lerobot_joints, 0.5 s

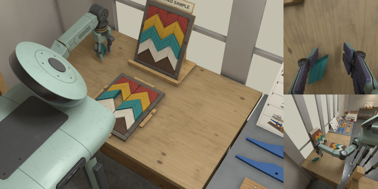R joints -71 102 83 74 80 101 96, 726 328 912, 0 0 -100, -98 17 0, 55. Torso joints 586. Base. Camera -323 -686 2177, 54 40 -74, 57 -82 -3
{"j1.pos": -71.1, "j2.pos": 102.4, "j3.pos": 82.5, "j4.pos": 73.8, "j5.pos": 79.9, "j6.pos": 100.7, "j7.pos": 95.6, "grip.pos": 46, "t1.pos": 586.3, "forward.pos": 0.0, "left.pos": 0.0, "turn_left.pos": 0.0}

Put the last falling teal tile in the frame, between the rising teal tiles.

{"j1.pos": -71.1, "j2.pos": 102.5, "j3.pos": 82.5, "j4.pos": 73.9, "j5.pos": 79.9, "j6.pos": 100.7, "j7.pos": 95.5, "grip.pos": 46, "t1.pos": 586.3, "forward.pos": 0.1, "left.pos": 32.8, "turn_left.pos": 0.0}
